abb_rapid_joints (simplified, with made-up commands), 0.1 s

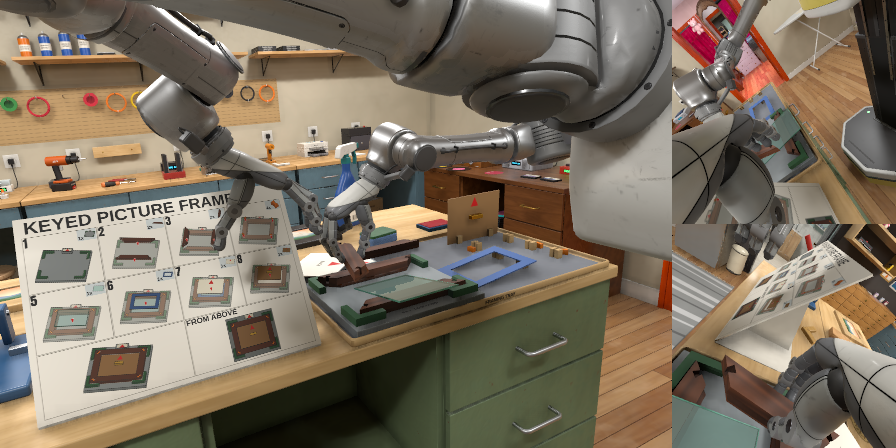R joints 67 21 -71 100 58 -58 19, 563 163 968, -1 -2 -100, 29 96 -2, 24, tips 15 30 134, 26 70 135, 6 70 135, -11 47 60. L joints 72 100 -79 124 133 -57 -69, 447 365 1068, 0 0 -100, 5 100 0, 104, tips 7 24 126, 25 -126 126, 7 -127 126, -11 -127 123. Torso joints 797. Base. Camera -189 577 1266, 86 -44 -26, -47 -88 -7
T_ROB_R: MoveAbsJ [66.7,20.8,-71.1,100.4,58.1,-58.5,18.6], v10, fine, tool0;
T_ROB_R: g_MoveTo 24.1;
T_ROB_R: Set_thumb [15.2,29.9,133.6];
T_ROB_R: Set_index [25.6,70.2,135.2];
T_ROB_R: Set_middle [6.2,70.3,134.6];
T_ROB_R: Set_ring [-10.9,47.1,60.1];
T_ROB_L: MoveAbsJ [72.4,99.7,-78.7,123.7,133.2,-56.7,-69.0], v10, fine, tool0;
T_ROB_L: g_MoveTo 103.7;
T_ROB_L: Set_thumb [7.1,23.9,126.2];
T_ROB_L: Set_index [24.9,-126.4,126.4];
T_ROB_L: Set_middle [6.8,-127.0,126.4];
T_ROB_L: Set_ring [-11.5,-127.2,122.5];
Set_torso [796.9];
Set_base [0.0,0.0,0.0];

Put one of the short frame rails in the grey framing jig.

T_ROB_R: MoveAbsJ [69.1,17.6,-71.8,97.0,65.7,-56.5,8.0], v200, fine, tool0;
T_ROB_R: g_MoveTo 9.3;
T_ROB_R: Set_thumb [16.2,59.0,123.1];
T_ROB_R: Set_index [23.4,54.9,130.2];
T_ROB_R: Set_middle [6.0,56.9,128.8];
T_ROB_R: Set_ring [-10.9,46.5,60.2];
T_ROB_L: g_MoveTo 103.3;
T_ROB_L: Set_thumb [7.1,24.8,126.2];
T_ROB_L: Set_index [25.4,-126.5,125.6];
T_ROB_L: Set_middle [6.8,-126.9,126.4];
T_ROB_L: Set_ring [-11.4,-128.0,122.3];
Set_base [0.0,-0.1,0.0];
